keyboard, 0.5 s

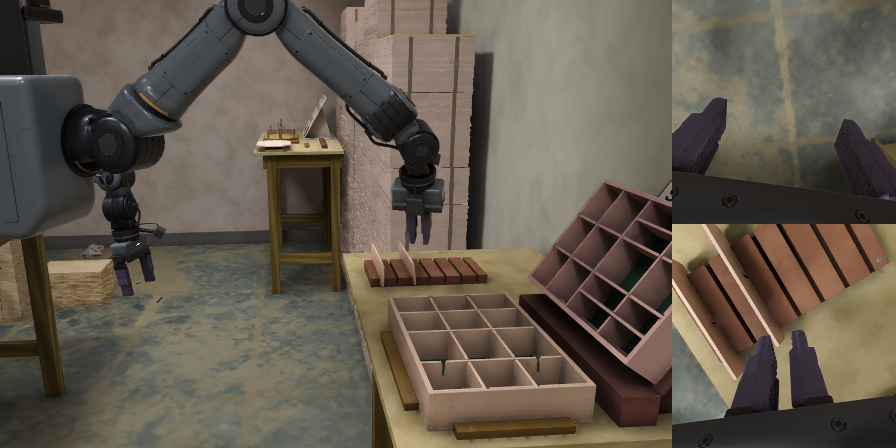R 166 327 1118, 10 94 32, 96 0 -29, 16. L -523 544 1429, 14 99 -2, -23 1 -97, 94. Base. Camera 1291, 0 26 97, 100 1 0

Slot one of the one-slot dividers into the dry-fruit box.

R> a10 f23 w62 q19
